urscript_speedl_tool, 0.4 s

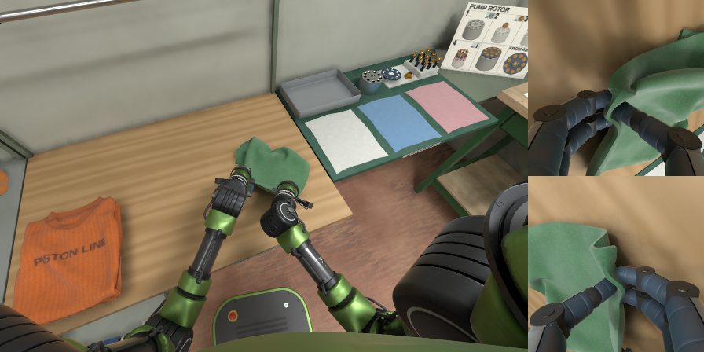R 75 739 377, 6 90 42, -33 42 -84, 0, tips 0 -7 142, 12 8 144, -12 8 145. L -55 738 425, 14 90 41, 9 -42 90, 0, tips 0 7 142, 12 -8 145, -12 -7 145. Base. Head -10 58. Camera 1599, 0 85 53, 100 0 0

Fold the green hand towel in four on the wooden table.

speedl(in_tool([0.006, 0.095, 0.004, 0.14, -0.01, -0.01]), a=5) # right
rq_move(254) # right
set_thumb([0.000, 0.000, 0.000]) # right
set_index([0.000, 0.000, 0.000]) # right
set_middle([0.000, 0.000, 0.000]) # right
speedl(in_tool([0.020, -0.100, 0.002, -0.14, -0.02, 0.02]), a=5) # left
rq_move(255) # left
set_thumb([0.000, 0.000, 0.000]) # left
set_index([0.000, 0.000, 0.000]) # left
set_middle([0.000, 0.000, 0.000]) # left
set_base([0.000, 0.000, 0.000])
set_head([0.00, 0.00])
